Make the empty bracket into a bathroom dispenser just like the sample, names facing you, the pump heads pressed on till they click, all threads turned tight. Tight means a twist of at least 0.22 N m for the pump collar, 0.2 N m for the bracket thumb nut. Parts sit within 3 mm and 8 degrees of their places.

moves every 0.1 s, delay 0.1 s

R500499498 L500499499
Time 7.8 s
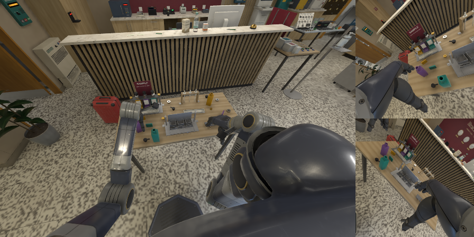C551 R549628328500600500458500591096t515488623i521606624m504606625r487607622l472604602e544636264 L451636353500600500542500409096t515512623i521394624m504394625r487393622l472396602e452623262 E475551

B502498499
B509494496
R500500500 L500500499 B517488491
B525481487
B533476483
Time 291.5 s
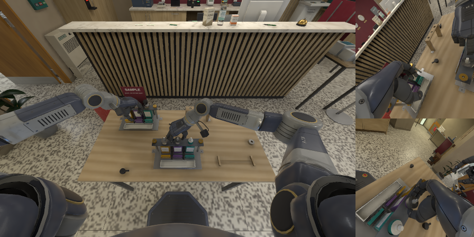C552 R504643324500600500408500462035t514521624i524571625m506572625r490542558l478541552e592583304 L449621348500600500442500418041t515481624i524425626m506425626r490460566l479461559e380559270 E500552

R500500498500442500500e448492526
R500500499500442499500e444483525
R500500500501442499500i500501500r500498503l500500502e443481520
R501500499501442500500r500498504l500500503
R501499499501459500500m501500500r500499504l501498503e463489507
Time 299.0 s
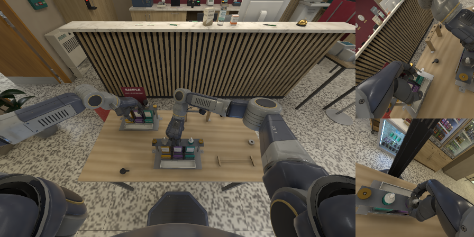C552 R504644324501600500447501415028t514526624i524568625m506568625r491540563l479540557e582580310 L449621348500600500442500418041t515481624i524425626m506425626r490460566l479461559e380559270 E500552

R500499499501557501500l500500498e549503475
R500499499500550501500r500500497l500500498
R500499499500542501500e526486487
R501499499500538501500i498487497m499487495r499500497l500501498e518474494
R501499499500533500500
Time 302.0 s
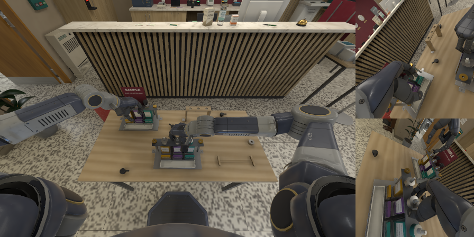C552 R504644324501600500410501544037t515521625i524573626m506573626r490541558l478541553e601567302 L449621348500600500442500418041t515481624i524425626m506425626r490460566l479461559e380559270 E500552

R500499501500475501500i499500500r500500503l501498503
R500500500500475501500r500500502e499517499
R500500499500470500500r500500502
R501499499500464500500r500500502l500500502
R500499498500460501500r500500502
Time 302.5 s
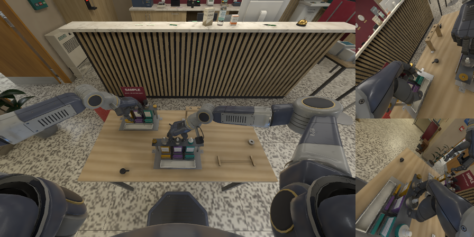C552 R504644324501600500400501492037t515521625i523573626m506573626r490541563l479538557e598573303 L449621348500600500442500418041t515481624i524425626m506425626r490460566l479461559e380559270 E500552

R500500498500454500500r500500502e470515515
R500500499500447500500l500500501
R500500499500443500500r500500501e448500523
R500500499501441500500l500501501
R501499500501441499500e442488517
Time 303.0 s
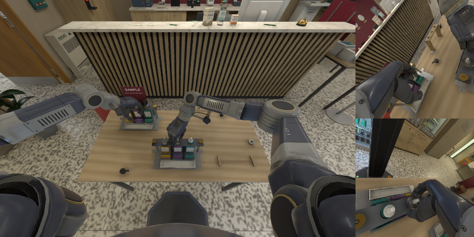C552 R503644324499600500449499414037t515521625i523573626m506573626r490541565l479538559e576577313 L449621348500600500442500418041t515481624i524425626m506425626r490460566l479461559e380559270 E500552

R501500499501442499500
R501499500501459499500
R501499500501483499500
hold
hold
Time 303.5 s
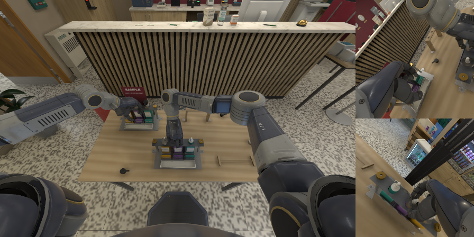C552 R504644324499600500517500402037t515521625i523573626m506573626r490541566l478539559e560574316 L449621348500600500442500418041t515481624i524425626m506425626r490460566l479461559e381559270 E500552

hold
hold
R501500499500501500500t500506500i500493500m501494500
R501500499500502500500
R501500499500502500500t500506500i500493500m500494500
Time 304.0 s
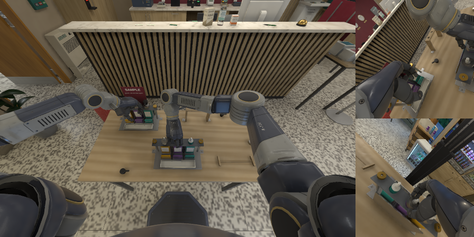C552 R504644324500600500516500401032t515523625i523570626m506570626r490541566l478539559e560574316 L449621348500600500442500418041t515481624i524425626m506425626r490460566l479461559e381559270 E500552

R501500499500506500500t500506499i500497499m500497499e503498500
R501500499501526500500t501516496i499493498m499493497r500500498l501500498
R501500499501547500500t502526492i499489496m499489495r500500497e542508493
R502500499500556501500t503527491i498487496m499487495l501500497e552508488
R502499499500558501500t503527491i498486496m500486495r500500497
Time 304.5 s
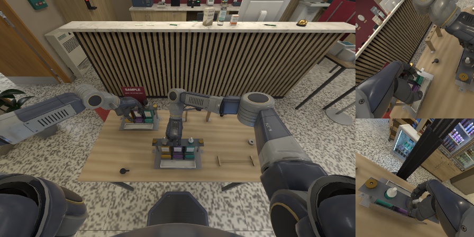C552 R504644324501600501467501406028t515525625i524567625m506569626r490541564l479539558e576576313 L449621348500600500442500418041t515481624i524425626m506425626r490460566l479461559e381559270 E500552

R501499499500558500500r500500497l500500498e552504479
R500499499500557501500l500500498
R501499499500550501500r499500497l500500498e536490482
R501499499500542501500
R500500499501538500500t504527491m499485494r500501497l500501498e513467497
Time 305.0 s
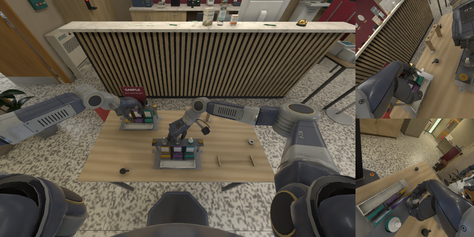C552 R503644324500600500402500479028t514526625i524567626m507569626r490540560l479540554e598573303 L449621348500600500442500418041t515481624i524425626m506425626r490460566l479461559e380559270 E500552

R500499499501532500500
R501499499500526500500
R500499498499524501500r500501498l500501498e499487502
R500499497500524501500e504511497 Le499501501
R501499498500525500500
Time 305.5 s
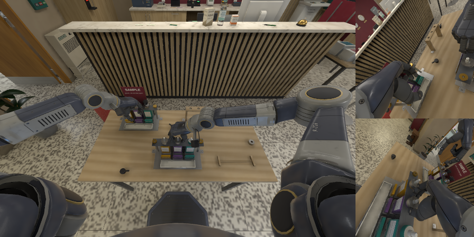C552 R504644324500600500406500534027t515525625i524567626m506569626r490542557l478541552e600563303 L449621348500600500442500418041t515481624i524425626m506425626r490460566l479461559e381559270 E500552

R501500499500531500500r499501499
R500500500500538500500
R500499500500543500500
R500499500500550499500e469546504
R500499500501556499500
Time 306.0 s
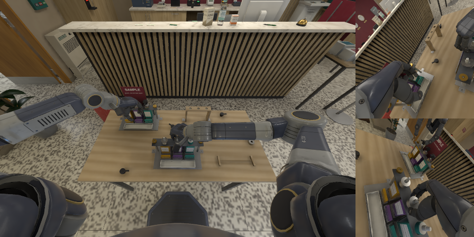C552 R503644324499600499449500586027t515525625i524567626m506569626r490543556l478541551e594588301 L449621348500600500442500418041t515481624i524425626m506425626r490460566l479461559e380559270 E500552

R500500500501558499500e443531514
R501499499500551499500e446519512
R501499499500529499500
hold
R502499499500501499500
